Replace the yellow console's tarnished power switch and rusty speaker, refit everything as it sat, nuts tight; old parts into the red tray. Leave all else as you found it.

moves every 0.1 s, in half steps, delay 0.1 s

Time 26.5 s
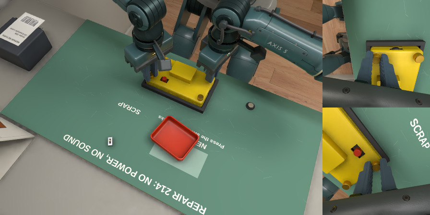C561 R495640349501600500421501438015e440567399 L534640348500600500434500425014e602597316

R499502498500600500506 L499500498500600500507
R500502500500620500500 L500500500500618500500e499484498
R500498500500622500500 L500498500500620500500
R500498500500620500500e504484499 L500498500500620500500
R500500500499622498500 L500500500500622500500
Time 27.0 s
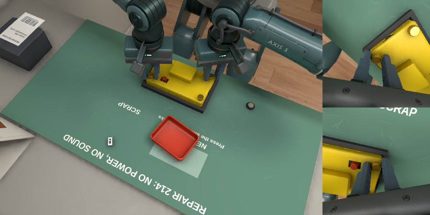C561 R494640349501600500403501525021e441565399 L534639347500600500400500507021e602594316

R500500500497620500500 L500500500500622500500
R500500500500620500500e504488499 L500500500502620499500
R502500499500622500500 L500500500502620499500
R500500500499620498500e507484499 L500500500500620500500
R500500500499620498500 L500500500500622500500
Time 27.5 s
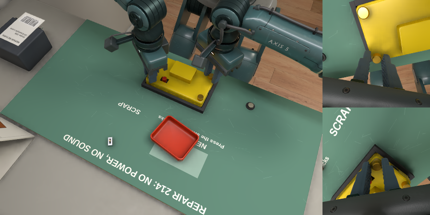C561 R495641349500600500481500598021e442561398 L534639347500600500463500593021e602592315

R500500500499620498500 L500500500500620500500
R500500500500622500500e507484499 L500500500501620502500e501488502
R500498500500620500500 L500500500501620502500
R500500500499620498500 L501500502500620500500
R500500500499622498500e510480499 L500500500500622500500
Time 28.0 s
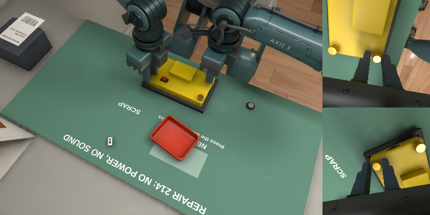C561 R494640349500600500580500560021e444558398 L534639347499600500567500574021e602590315

R500500500500622500500 L500500500500622500500
R500500500500620500500 L502500499500622500500
R500500500499620498500e510480499 L500500500500620500500
R500500500499620498500 L498500501500620500500
R502500499500620500500 L500500500501620502500
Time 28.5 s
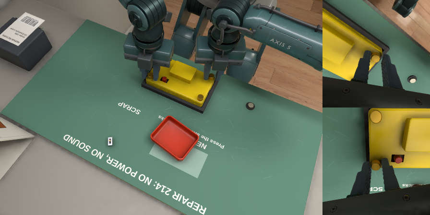C561 R494641349501600499589499454021e447552398 L534639347500600500596500471021e602589315

R500500500500620500500e519476497 L500500500501620502500e503490500
R500498500499622498500 L500500500500622500500
R501500502499612498500 L500500500500612500500
R500500500500570500500 L500500500500570500500
R500500500500526500500
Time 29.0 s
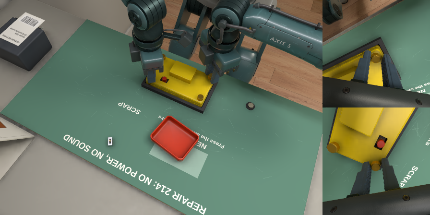C561 R494641349501600499511499401021e450547397 L534639348500600500529500404021e602588315

L500500500500504500500
hold
hold
R500500500501450502479 L500500500500450500479
R500500500501400502500 L500500500500400500500
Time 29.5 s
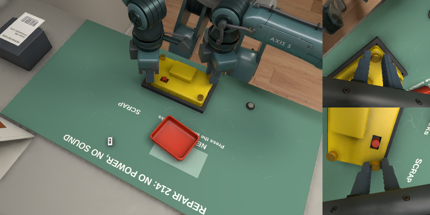C561 R494641349501600499503499400021e450547397 L534639347500600500521500402021e602588315

R499500498500382500500e484522500 L500500500500380500500
R499500498500380500500 L500500500500380500500
R499500498500378500500 L500500500500380500500e500498500
R500500500501380502500 L500500500499380498500
R500500500501380502500 L502500499499378498500
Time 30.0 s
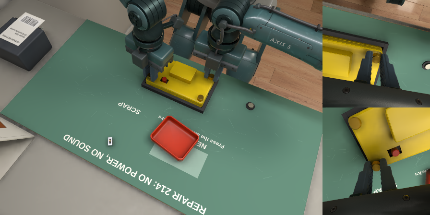C561 R494641349501600500591499458015e446554398 L534639348499600500597501474015e602589315

R500500500500380500500e490518501 L502500499500380500500
R500500500500380500500 L500500500500380500500
R500500500500380500500 L500500500500378500500
R500500500500380500500e493516501 L500500500500378500500
R500500500501380502500 L500500500500380500500
